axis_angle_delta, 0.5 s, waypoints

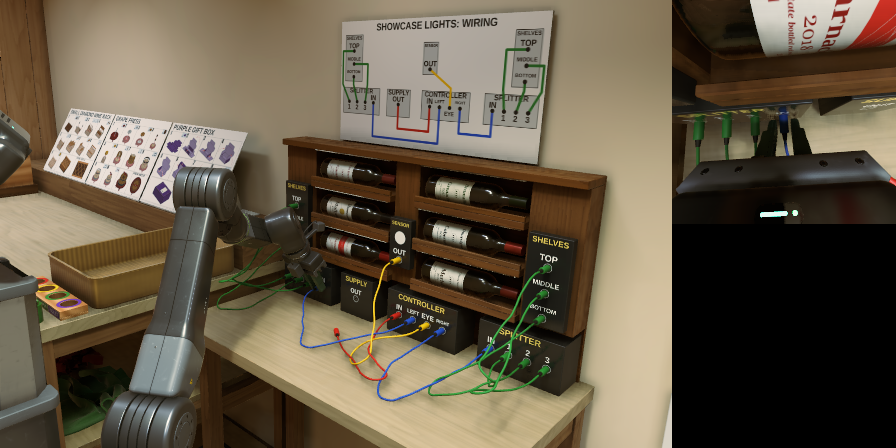R 709 267 840, 52 0 -85, 0 -100 0, 19. Base. Camera -347 -797 1414, 70 66 -26, 69 -72 1

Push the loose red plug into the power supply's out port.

position: 0.1 0.0 -0.1; rotation: 0.15 -0.97 0.17 0.5; gripper: 3.0
base: 0.0 0.0 0.0
